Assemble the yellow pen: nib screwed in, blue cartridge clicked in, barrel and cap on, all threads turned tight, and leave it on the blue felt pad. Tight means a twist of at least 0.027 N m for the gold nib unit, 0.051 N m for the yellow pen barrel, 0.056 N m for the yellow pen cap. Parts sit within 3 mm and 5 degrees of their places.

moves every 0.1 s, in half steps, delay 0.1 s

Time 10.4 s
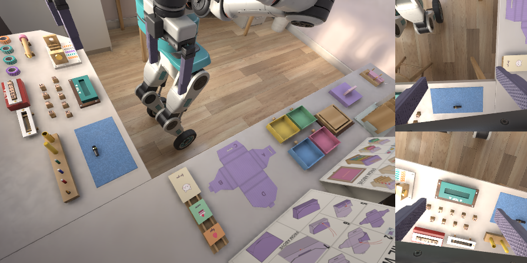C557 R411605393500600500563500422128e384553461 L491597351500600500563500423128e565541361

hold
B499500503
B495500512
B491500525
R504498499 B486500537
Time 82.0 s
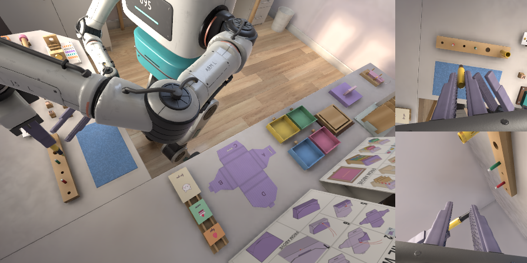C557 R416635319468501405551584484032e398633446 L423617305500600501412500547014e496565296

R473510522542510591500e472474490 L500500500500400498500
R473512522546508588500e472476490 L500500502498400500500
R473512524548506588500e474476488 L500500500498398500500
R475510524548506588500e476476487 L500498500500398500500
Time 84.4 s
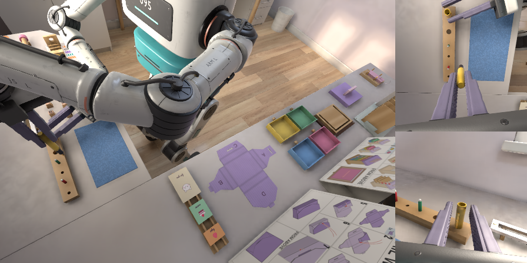C557 R395654326444514418418500557032e387620435 L423617305501600501562499578014e496562297

L500500500500478500500
hold
hold
hold
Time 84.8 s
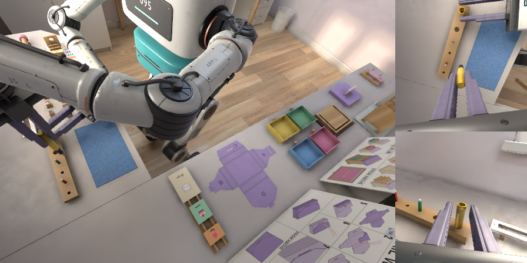C557 R395654326444514418418500557032e387620435 L423617305501600501550499587014e496562297

R500500500500500500478
hold
hold
hold
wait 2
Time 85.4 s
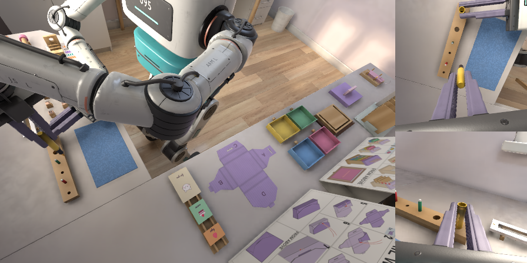C557 R395654326444514418418500557015e387620435 L423617305501600501550499587014e496562297

R500498500
R500496500
R502488498
R504482497500498500500
R513478492500494500500
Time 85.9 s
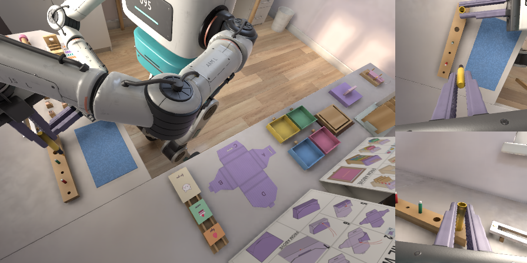C557 R396652326444514418417500556015e386619435 L423617305501600501550499587014e496562297

R526480482500488500500 L498500502
R540486472500482502500 L494502511500502500500
R555492465500476500500 L487506520500504500500
R559496465500474500500e495488481 L484506529500504502500
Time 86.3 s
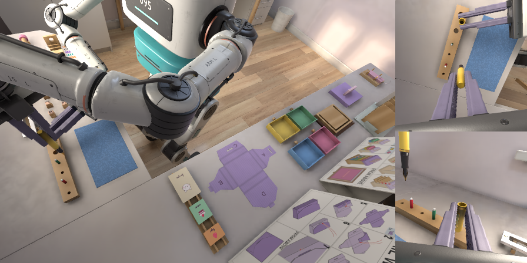C557 R404649320455514412411500545015e385618433 L422618307501600501552499586014e494562297

R557496465500474500500 L481506533498504502500
R546498471500478500500 L482506529
R534498481500484500500 L487506522500504500500
R519500489 L494504513
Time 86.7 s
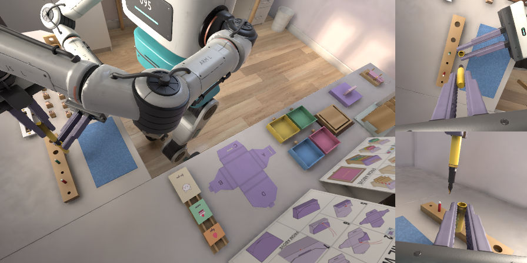C557 R414648314470514406405500530015e385616429 L418619314500600500554500584014e491563300

R507500495500496500500
hold
hold
hold
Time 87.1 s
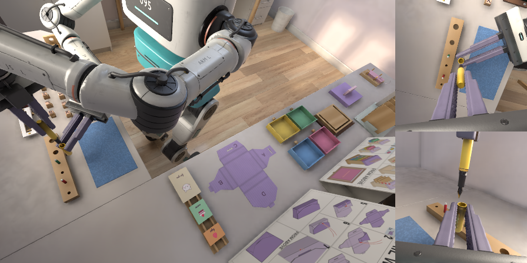C557 R416648314472514405404500528015e385616429 L418619314500600500554500584014e491563300

L496502503
L495506505498498502500e502498500
L495510507e502496500
L495512507498498502500
L497516505
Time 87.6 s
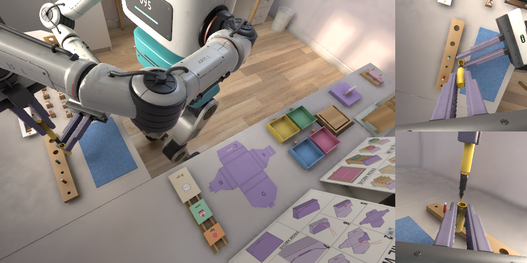C557 R415648314472514405404500528015e385615429 L417621315499600499553501585014e490563300

L500520502
L500520500
L500520498
L500518498
